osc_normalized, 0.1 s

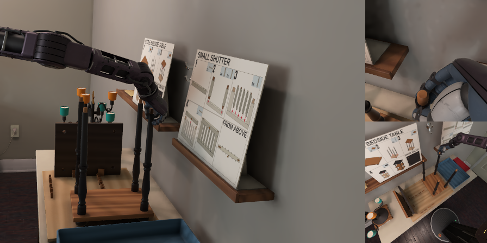R 661 -192 399, -14 58 -81, 98 -5 -20, 12, tips 12 27 103, 19 49 105, 3 54 105, -11 47 102, -23 49 92. Base. Camera 271 -1474 707, 36 91 -23, 93 -35 9

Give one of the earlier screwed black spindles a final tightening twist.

[0.002, 0.001, -0.003, -0.002, -0.006, -0.089, 1.00, 0.000, 0.000, 0.000, 0.000, 0.000, 0.000, 0.000, 0.000, 0.000, 0.000, 0.000, 0.000, 0.000, 0.000, 0.000, 0.000, 0.000, 0.000]
